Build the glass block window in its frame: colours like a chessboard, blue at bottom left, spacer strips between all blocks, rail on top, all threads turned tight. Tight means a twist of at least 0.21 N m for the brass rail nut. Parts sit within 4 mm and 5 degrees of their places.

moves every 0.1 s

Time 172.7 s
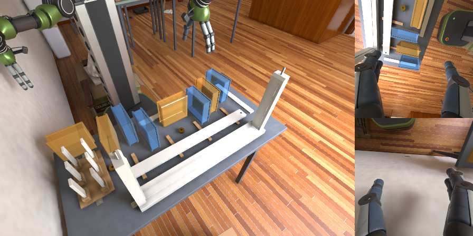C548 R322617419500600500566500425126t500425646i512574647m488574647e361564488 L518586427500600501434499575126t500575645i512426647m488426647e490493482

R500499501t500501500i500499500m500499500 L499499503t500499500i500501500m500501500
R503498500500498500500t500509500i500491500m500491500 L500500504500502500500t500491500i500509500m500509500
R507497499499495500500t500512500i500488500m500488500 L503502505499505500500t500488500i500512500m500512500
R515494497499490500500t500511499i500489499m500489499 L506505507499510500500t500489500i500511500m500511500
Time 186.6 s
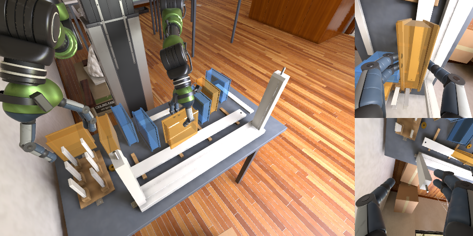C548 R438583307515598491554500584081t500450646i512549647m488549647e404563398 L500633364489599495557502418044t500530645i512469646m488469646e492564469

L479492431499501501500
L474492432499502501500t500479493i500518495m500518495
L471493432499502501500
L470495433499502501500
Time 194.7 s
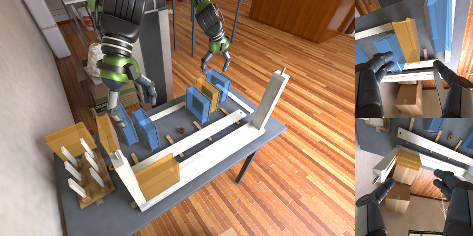C548 R472585331514599491556500583081t500450646i512549647m488549647e438563421 L542623435494599487597509524082t500550645i512451646m488451647e526557523

R492533537501508500500 L516514532500484497500
R490540544501509500500 L519519537500481496500
R488544548501510501500 L519521538500479496500
R488546550501510501500 L516521533500480496500
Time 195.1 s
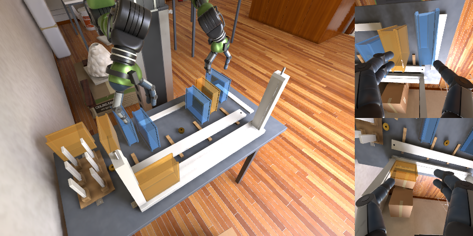C548 R469598345513599490564499576081t500450646i512549647m488549647e431564434 L548629447500599486590506544082t500550645i512451646m488451647e523554529

R488548550501511500500 L513520526500482496500
R488548550502511500500 L509516517500487496500
R488549549502511500500 L505512511500491497500
R488549548502511500500 L503508506
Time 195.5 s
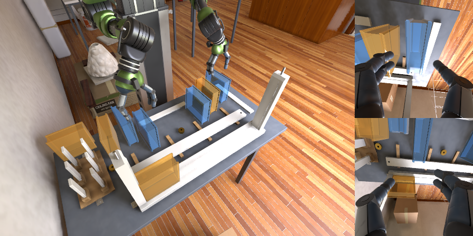C548 R464614361511599490573498568081t500450646i512549647m488549647e421561447 L550635452506599487583503556082t500550645i512451646m488451647e521553531

R488549546501510500500 L501505503500497500500
R490546539501509500500 L500503501
R492541531501508500500
R494532521501507500500
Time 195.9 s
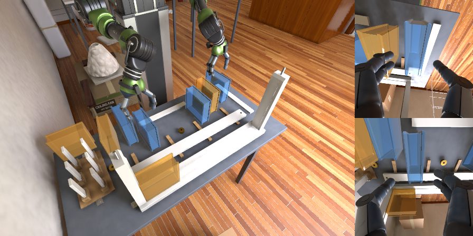C548 R461628373510599490580498560081t500450646i512549647m488549647e413559452 L551636453506599487581503558082t500550645i512451646m488451647e520553531

R496523514
R498514507500503500500
R500508504
hold
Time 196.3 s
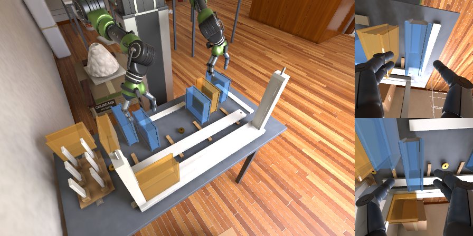C548 R460633376510599490582498557081t500450646i512549647m488549647e411558453 L551636453506599487581503558082t500550645i512451646m488451647e520553531

hold
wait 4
R500500499 L501500499
hold
hold
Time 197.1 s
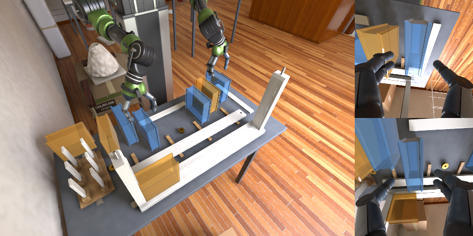C548 R460634376510599490582498557081t500450646i512549647m488549647e411558452 L551636453506599487581503558082t500550645i512451646m488451647e520553530

hold
R500500500
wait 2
R501512500t500507500i500492500m500492500
R501523499501500499500t500511500i500489500m500489500
R501530499t500511500i500489500m500489500
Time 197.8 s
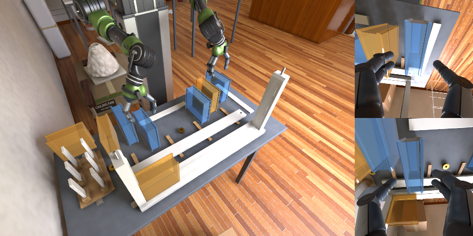C548 R461637376510599490582497557070t500456646i512543647m488543647e412559452 L551636453506599487581503558082t500550645i512451646m488451647e520554530

R501530499t500511500i500488500m500488500
R501522499500500500500t500512500i500488500m500488500
R500513500t500508498i500494499m500494499
Rt500501500i500497500m500497500
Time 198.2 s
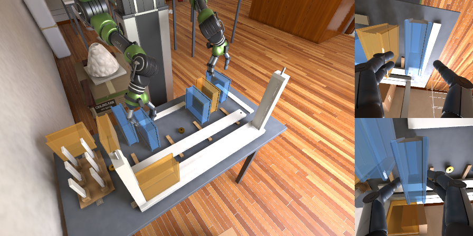C548 R461645375510599491582497557047t500468646i512532647m488532647e414560450 L551636452506599487581503558082t500550645i512451646m488451647e520554530

Rt500509498i500493498m500493498
Rt500518495i500486497m500486497
Rt500528490i500479494m500479494
hold
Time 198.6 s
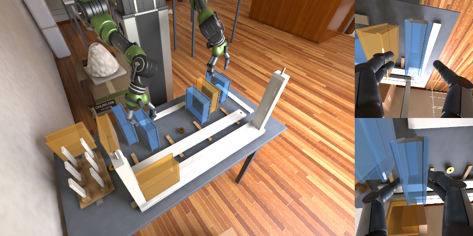C548 R461645375510599491582497557044t500470645i512531646m488531646e414560450 L551636452506599487581503558082t500550645i512451646m488451647e520554530

Rt500525492
Rt500524493i500480495m500480495
Rt500523493i500481495m500481495
R501496501
R503488501500499500500t500522493
R510478502500494500500
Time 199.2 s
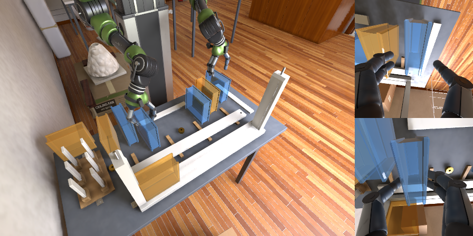C548 R461644376510599491582497557044t500469645i512531646m488530646e414560450 L551636452506599487581503558082t500550645i512451646m488451647e520554530

R521468503500488500500
R534465505500482500500
R544464505500478500500
R552470502500476500500
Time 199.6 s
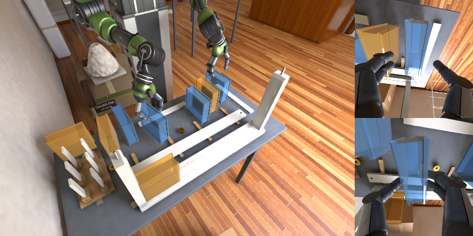C548 R472634377512599493569497572044t500469645i512531646m488531646e412560447 L551636452506599487581503558082t500550645i512451646m488451647e520554530

R557478499500476500500 L500500501
R561486496500476500500
R562491496500475500500
R563493495500475500500
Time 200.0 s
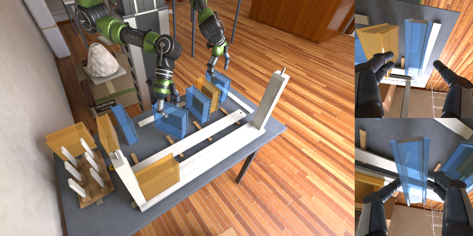C548 R492631377512599497546497589044t500469645i512531646m488531646e418562439 L551636452506599487581503558082t500550645i512451646m488451647e520553530

R564494495500475500500
R564494495500475499500
R564494495500475499500
R564494495500476499500
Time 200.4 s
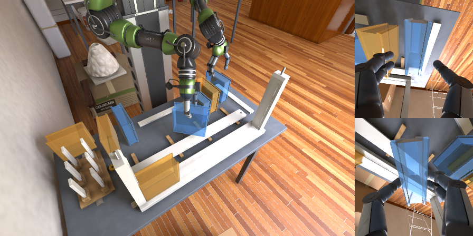C548 R513630375513599501520497598044t500469645i512531646m488531646e430564431 L551636452506599487581503558082t500550645i512451646m488451647e520553530

R563494494500476499500
R564494494500476499500
R563494495500475499500
R564494495500475499500
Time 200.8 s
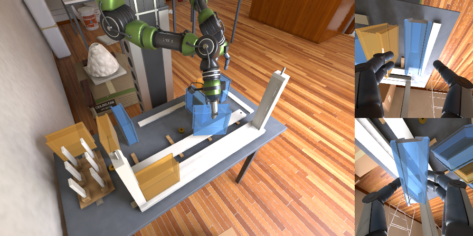C548 R534630374512599504492497600044t500469645i512531646m488531646e445563424 L551636452506599487581503558082t500550645i512451646m488451647e520553530

R563495495500475499500
R563496495499476499500
R562497495499476499500
R559499495500477499500
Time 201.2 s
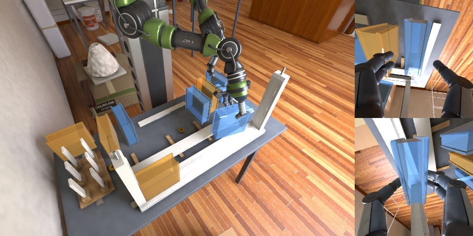C548 R555630373511599507465497594044t500469645i512531646m488531646e462559418 L551636452506599487581503558082t500550645i512451646m488451647e520553531

R552503496500480499500
R542504497500484499500
R530504498500488499500
R518501499500492499500
